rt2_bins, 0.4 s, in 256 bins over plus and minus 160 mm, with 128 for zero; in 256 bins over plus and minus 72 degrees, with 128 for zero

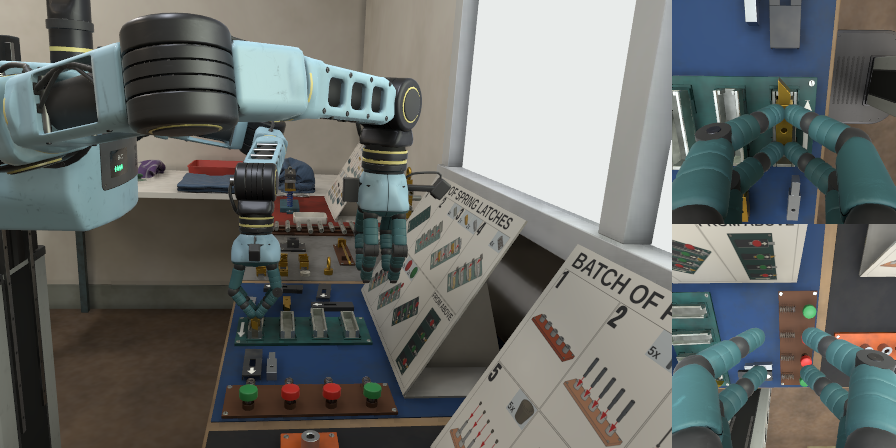R 508 -196 190, 0 0 -100, 0 -100 0, 29, tips 19 -23 131, 19 23 131, -19 23 131, -19 -23 131. L 335 -9 50, 1 -13 -99, -100 0 -1, 0, tips 19 7 130, 19 -7 130, -19 -7 130, -19 7 130. Base. Camera 371 -888 419, 11 97 -24, 99 -10 4

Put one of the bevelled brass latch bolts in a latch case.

0 128 128 128 128 128 128 189 128 128 128 128 128 128 128 128 128 128 128 128 128 126 122 133 128 128 255 128 128 128 128 128 128 128 128 128 128 128 128 128 128 128
